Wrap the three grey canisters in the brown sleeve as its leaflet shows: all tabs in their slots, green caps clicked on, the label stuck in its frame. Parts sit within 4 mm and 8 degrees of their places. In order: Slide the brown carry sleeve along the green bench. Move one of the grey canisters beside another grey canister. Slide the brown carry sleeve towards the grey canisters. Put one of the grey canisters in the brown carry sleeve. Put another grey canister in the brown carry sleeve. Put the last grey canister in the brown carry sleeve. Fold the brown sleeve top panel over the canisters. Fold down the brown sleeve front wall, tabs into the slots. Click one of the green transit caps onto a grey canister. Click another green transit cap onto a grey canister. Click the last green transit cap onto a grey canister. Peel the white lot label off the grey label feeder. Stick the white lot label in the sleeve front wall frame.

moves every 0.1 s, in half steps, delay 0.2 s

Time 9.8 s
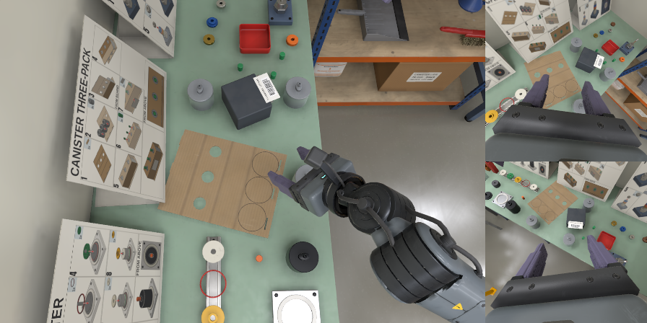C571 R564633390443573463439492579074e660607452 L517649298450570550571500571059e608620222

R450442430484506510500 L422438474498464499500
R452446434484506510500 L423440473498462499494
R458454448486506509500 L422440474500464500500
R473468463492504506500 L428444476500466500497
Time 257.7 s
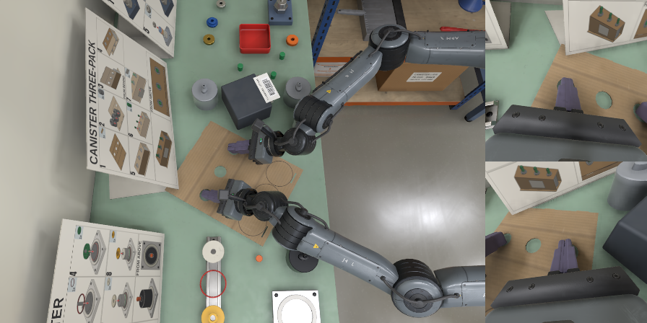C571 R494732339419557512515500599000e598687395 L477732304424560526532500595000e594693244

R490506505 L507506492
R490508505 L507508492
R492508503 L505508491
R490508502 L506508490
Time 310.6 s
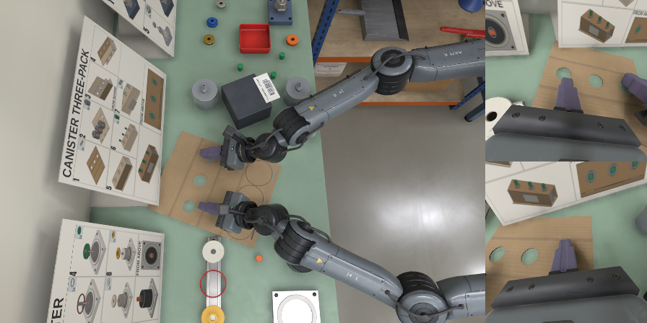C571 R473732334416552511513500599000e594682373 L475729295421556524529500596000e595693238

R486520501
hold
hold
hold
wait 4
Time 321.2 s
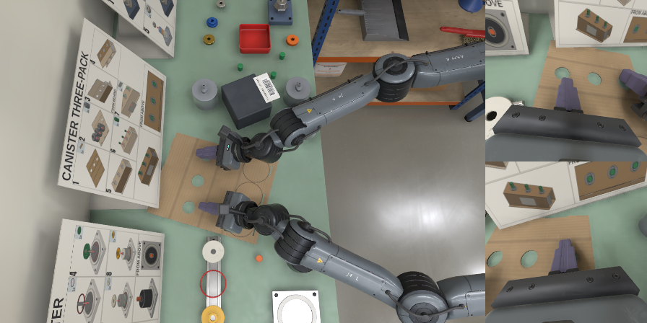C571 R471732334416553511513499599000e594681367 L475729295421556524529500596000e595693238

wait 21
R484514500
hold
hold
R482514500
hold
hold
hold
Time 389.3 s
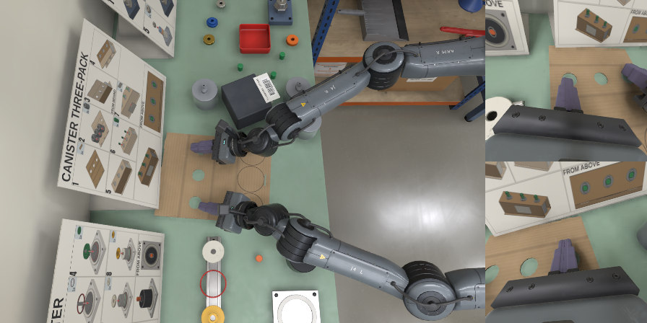C571 R467732338412547510511500599000e589682377 L475729295421556524529500596000e598689243

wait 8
R483508504
R482508505
hold
hold
hold
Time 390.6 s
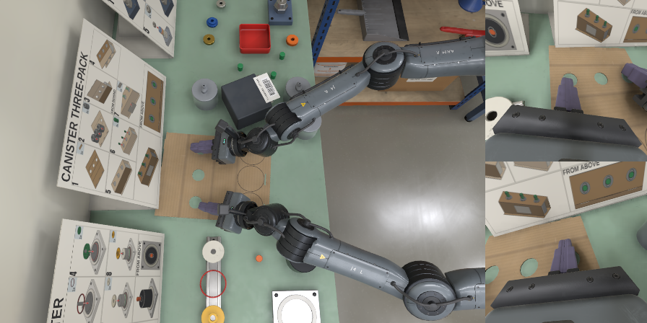C571 R466732339412547510511500599000e589682377 L475729295421556524529500596000e598689243

hold
R482508505
hold
hold
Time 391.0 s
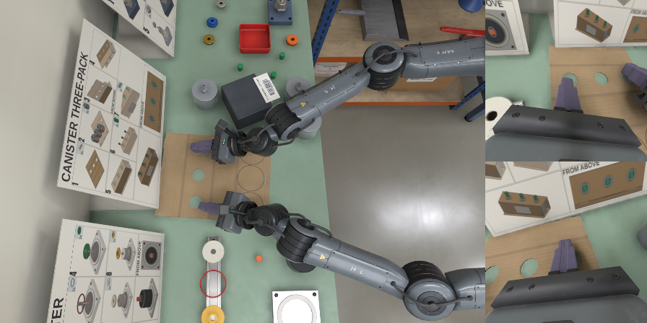C571 R466732339412547510511500599000e589682377 L475729295421556524529500596000e598689243

hold
hold
hold
hold
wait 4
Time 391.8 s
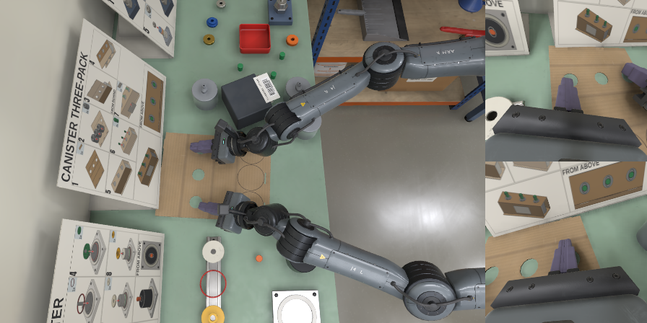C571 R466732339412547510511500599000e589682377 L475729295421556524529500596000e598689243

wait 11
R483508504
hold
hold
hold
hold
hold
hold
hold
R483508504
hold
hold
hold
hold
hold
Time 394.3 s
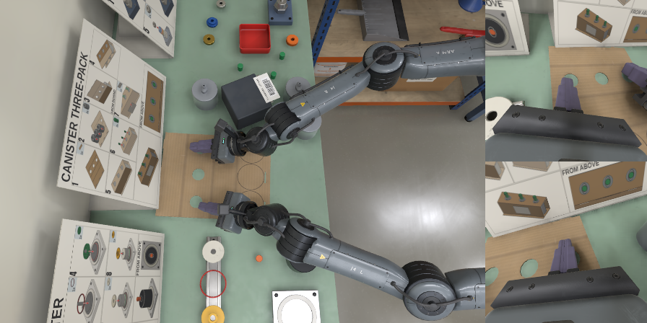C571 R466732339412547510511500599000e589682377 L475729295421556524529500596000e598689243

hold
hold
hold
hold
hold
R483508504
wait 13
R483508504
hold
hold
hold
R482508505
hold
hold
hold
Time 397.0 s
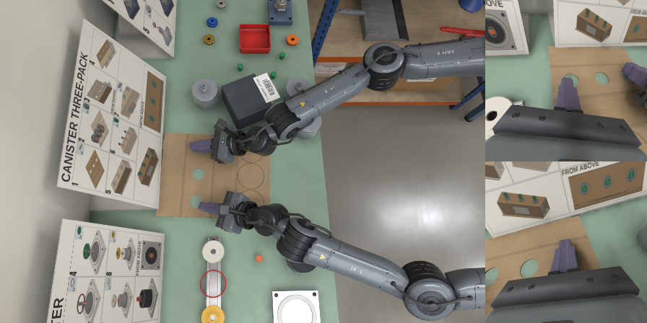C571 R466732339412547510511500599000e589682376 L475729295421556524529500596000e598689243

R482508505
hold
hold
hold
hold
R482508505
hold
hold
hold
hold
R482508505
hold
hold
hold
hold
R482508505
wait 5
R482508505
hold
hold
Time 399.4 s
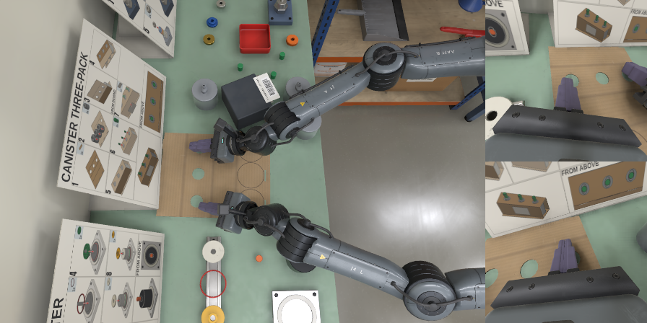C571 R466732339412547510511500599000e589682376 L475729295421556524529500596000e598689243

hold
hold
hold
hold
hold
R482508505
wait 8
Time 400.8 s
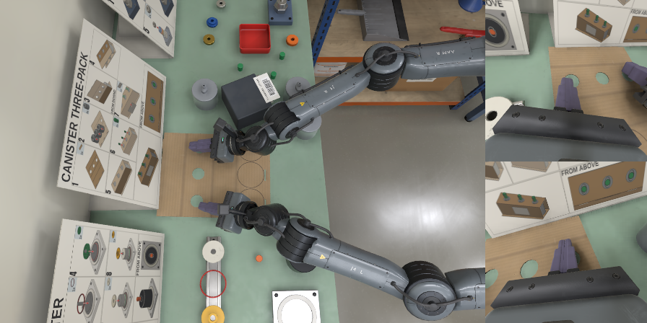C571 R465732340412547510511500599000e589682376 L475729295421556524529500596000e598689243

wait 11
R485508502
hold
hold
hold
R483508504
hold
hold
hold
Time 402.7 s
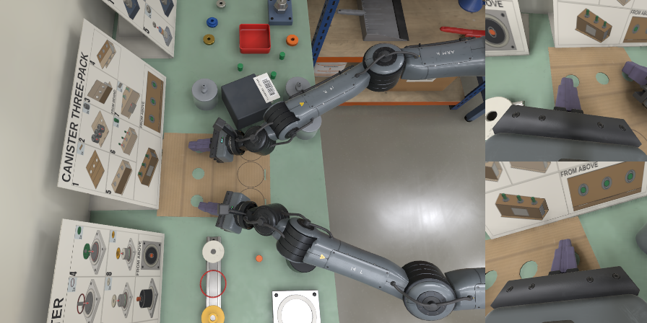C571 R465732340412547510511500599000e589682376 L475729295421556524529500596000e598689243

hold
hold
R483508504
hold
hold
hold
hold
hold
hold
hold
hold
hold
hold
hold
hold
hold
hold
hold
R482508505
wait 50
R482508505
hold
hold
hold
hold
hold
hold
hold
hold
hold
hold
hold
hold
hold
hold
hold
hold
hold
hold
R481508507
hold
hold
hold
hold
hold
L508492494498496496500
L525490487498492490500
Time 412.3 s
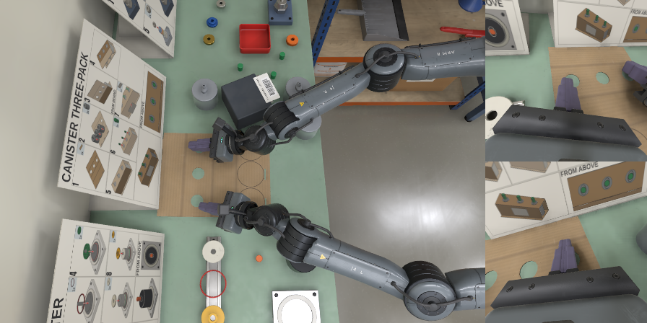C571 R465732340412547510511500599000e589682375 L475729295421556524529500596000e598689243

L531490482496490489500
L531490482496492489500
L530488484498492487500
L527488484498490487500
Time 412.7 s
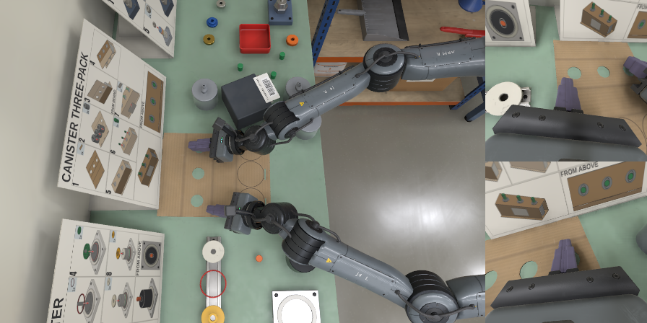C571 R465732340412547510511500599000e589682375 L482728292423562518523500597000e599691238

L525496487496492489500
L523504489498492490500
L523508489499492492500
L521506489499494492500
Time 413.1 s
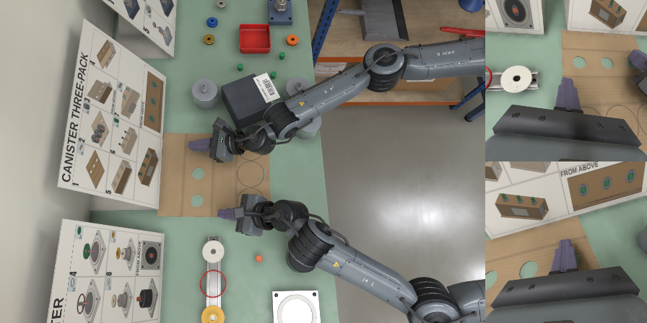C571 R465732340412547510511500599000e589682375 L489727289428568512517500599000e600692235

L521506489498494490500
L522506490498494490500
L524506491499494492500
L519506490499492492500
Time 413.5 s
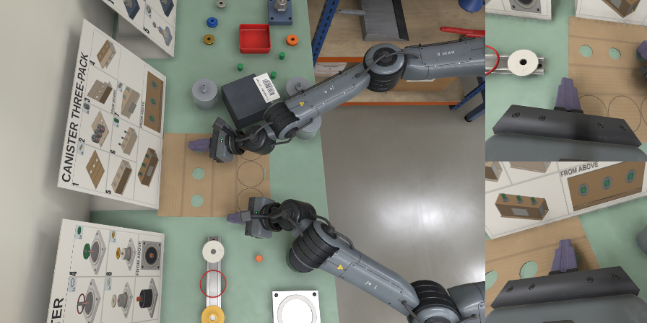C571 R465732340412547510511500599000e589682375 L496729286433574508512500599000e601694233

L510506495
L500506500
L496506499
L494506500
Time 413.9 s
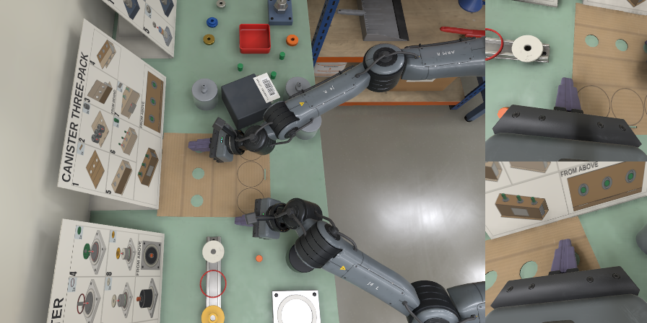C571 R465732340412547510511500599000e589682375 L500731285436576505508500600000e602696233

L496506502
L495506503
L495504503
L496504505
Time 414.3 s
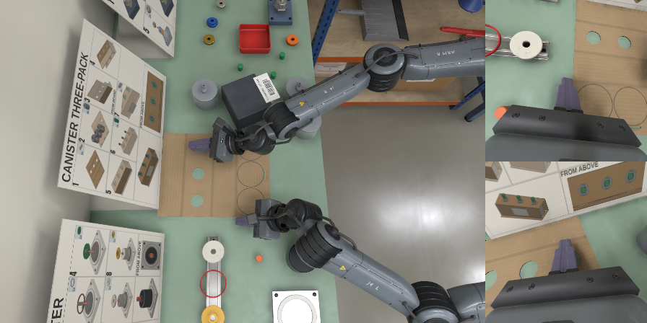C571 R465732340412547510511500599000e589682375 L501733285436576505508500600000e602697233

L495504506
hold
L495504509
hold
L495504512
hold
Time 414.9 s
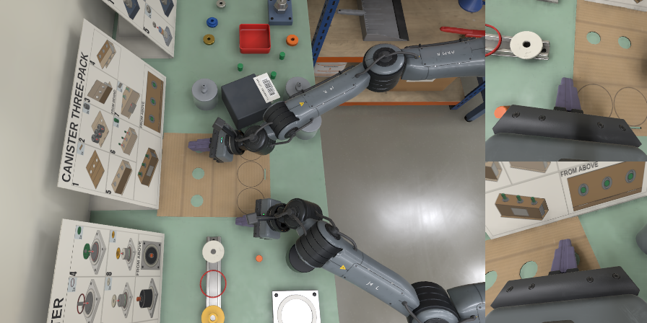C571 R465732340413547510511500599000e589682375 L501733285436576505508500600000e602697233

L495504512
L495504512
L495504512
L495504512
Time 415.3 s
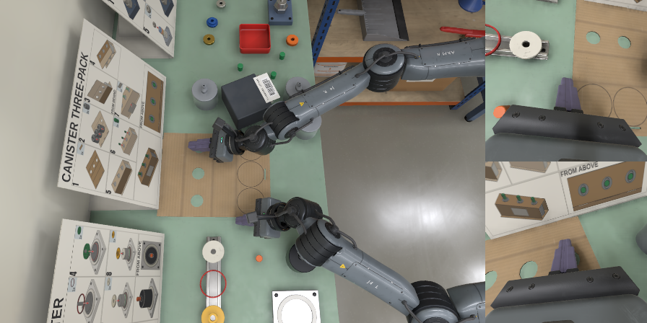C571 R465732340413547510511500599000e589682375 L501733286435576504507501600000e602697233

hold
hold
hold
L495504509
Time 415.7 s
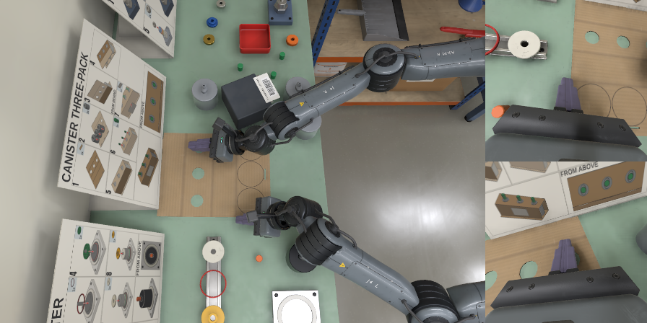C571 R465732340413547510511500599000e589682375 L501733286436576504507500600000e602697234

hold
hold
L495504509
hold
L496504510
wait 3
L496506510
hold
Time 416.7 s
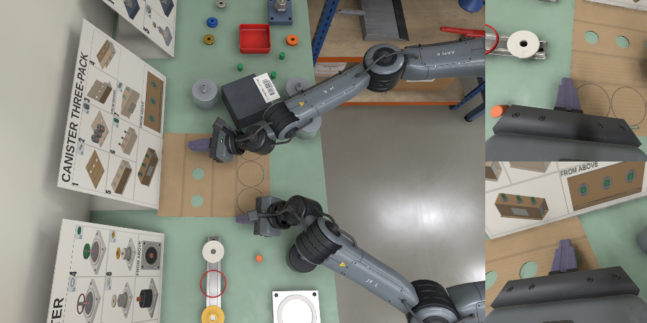C571 R465732340413547510511500599000e589682375 L501733287435576504507500600000e602697234

hold
hold
L496506510
hold
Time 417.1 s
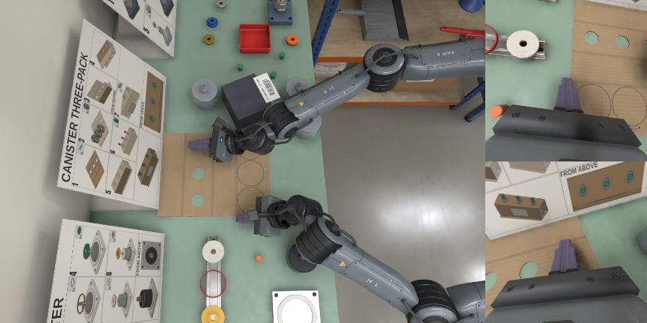C571 R465732340412547510511500599000e589682375 L501733287435576504507500600000e602697234

L496506510501502498500
hold
L498506511
hold
hold
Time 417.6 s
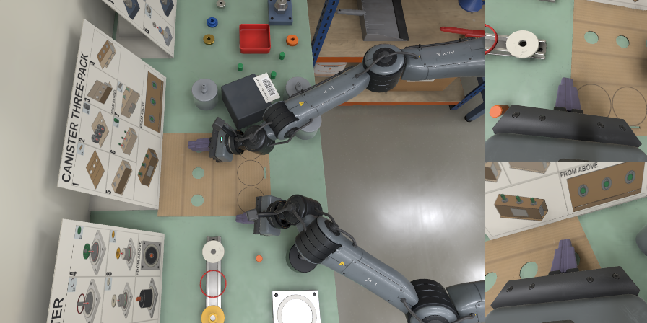C571 R465732340412547510511500599000e589682375 L501733287436576504507501600000e602697234

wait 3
L499506510
hold
hold
L498506509
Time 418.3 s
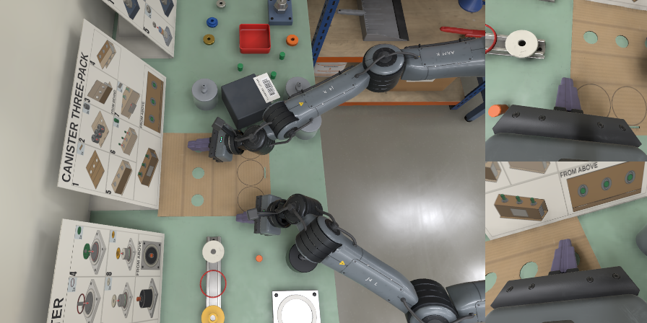C571 R465732340412547510511500599000e589682375 L501733288436576504507501600000e602697234

hold
hold
hold
hold
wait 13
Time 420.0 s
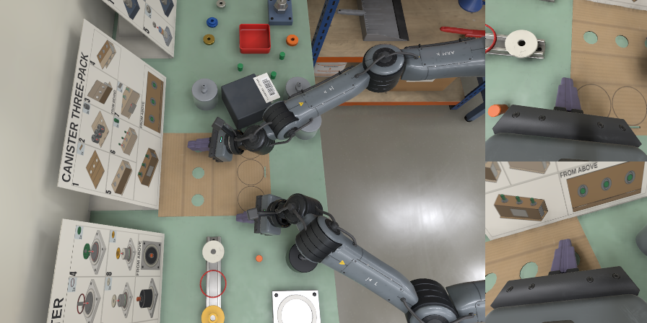C571 R464732340412547510511500599000e589682375 L501733288436576504507501600000e602697234

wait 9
R486508504 L495498506
R489506504 L490492502
R490506502 L487484497
R492506503 L483480495500500503500
R495504503 L469486508502502510500
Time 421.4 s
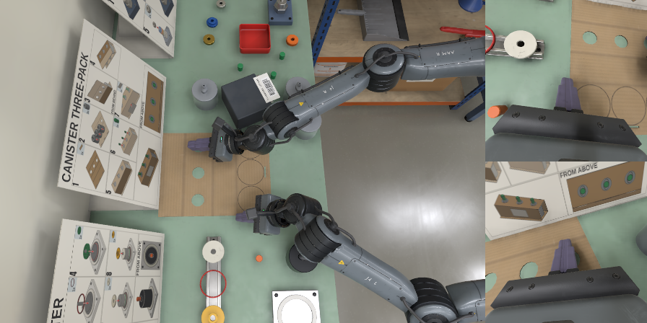C571 R464732340412547510511500599000e589682375 L500731288436577505508500600000e601696235

R496504502 L452492522503506518500
R497504500 L444494528502508523500
R499502502 L445494529503508524500
R502502501 L445494529505506525500
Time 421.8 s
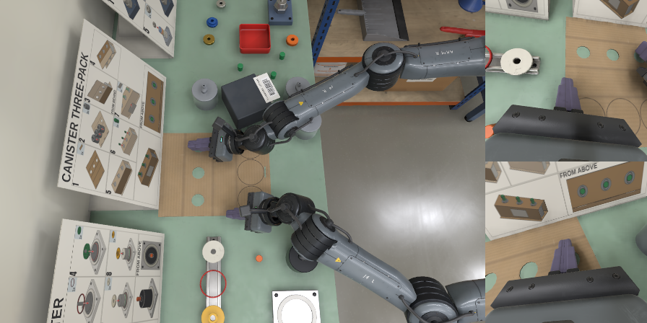C571 R465732340412547510511500599000e589682376 L492730290430571508511500599000e601694235

R504504501500502500500 L445494529503506524500
R507504501500502497500 L447496528503508524500
R510504501500502497500 L449498527504508522500
R513504501500502497500 L460504518502504515500
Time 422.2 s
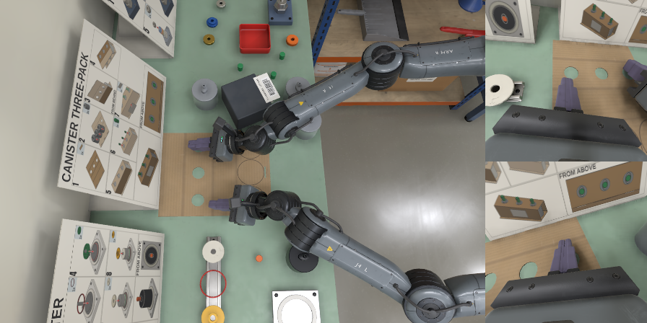C571 R465732341412547511512500599000e589683377 L479728298418556514517500599000e599691241

R511504499 L472510510
R510504501500502497500 L478514507
R511504499 L481512507
R511504499500502497500 L490510505
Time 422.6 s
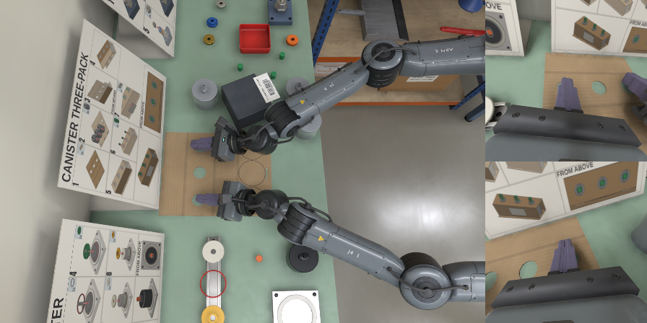C571 R467732341413548512514500599000e589683379 L471730301415550516519500598000e597689251

R510506501 L500512500
R511506499500502497500 L503512497
R511506499 L504510498
R511506499500500497500 L507506501
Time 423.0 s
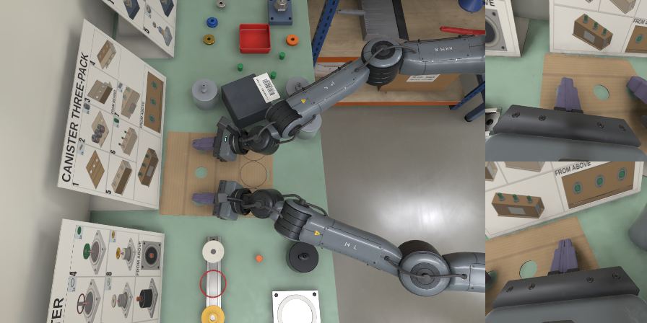C571 R468732341414549513515500599000e589683380 L470732301415550516519500598000e597688255

R511506499 L508504499
R511506499 L511504499
R513506498 L511504499
R513506498 L511504499
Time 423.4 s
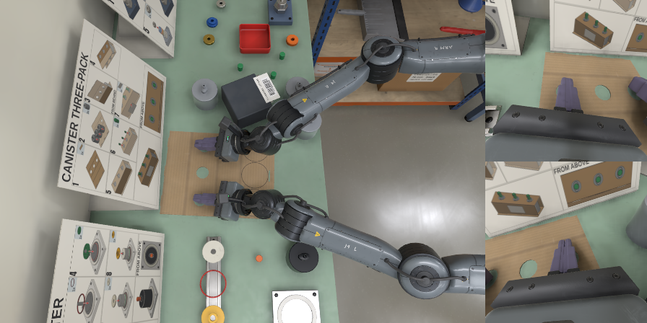C571 R470732341414549513515500599000e589683382 L471732301415549516519500598000e598689253

R513506501 L513504501
R514506499 L513504498500500497500
R514506499501502496500 L513504498
R514506496 L513504498500502497500
